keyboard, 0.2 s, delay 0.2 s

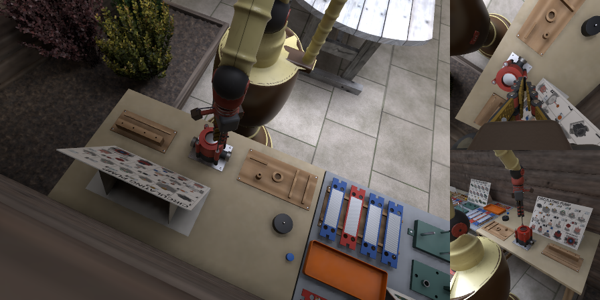R 49 734 379, -1 100 -1, 27 0 -96, 4. Base. Camera 1756, 8 91 42, 100 -8 0

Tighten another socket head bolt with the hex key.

> a1 s2 e26 x4
